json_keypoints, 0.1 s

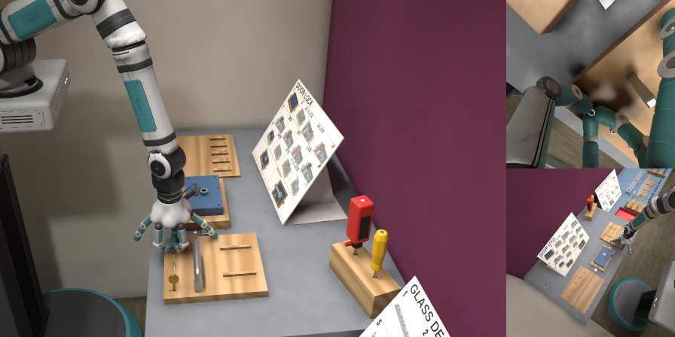R 439 -266 843, 0 0 -100, -13 -99 0, 5, tips 0 -11 133, 103 -33 137, 7 9 133, -6 8 132, -98 -32 141. Base. Camera 452 -1350 1713, 15 85 -51, 99 -16 2
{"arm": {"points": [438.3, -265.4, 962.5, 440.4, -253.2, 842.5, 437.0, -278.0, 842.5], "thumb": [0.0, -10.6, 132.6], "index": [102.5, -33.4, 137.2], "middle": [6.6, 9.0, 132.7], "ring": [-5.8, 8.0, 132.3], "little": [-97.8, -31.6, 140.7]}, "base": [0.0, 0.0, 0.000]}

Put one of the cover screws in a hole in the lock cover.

{"arm": {"points": [438.9, -265.5, 963.6, 439.9, -255.8, 843.6, 437.2, -275.6, 843.7], "thumb": [0.0, -7.8, 130.6], "index": [96.7, -31.4, 141.4], "middle": [4.6, 4.9, 130.7], "ring": [-4.9, 6.7, 130.9], "little": [-95.5, -30.9, 141.2]}, "base": [-0.1, 0.1, 0.000]}
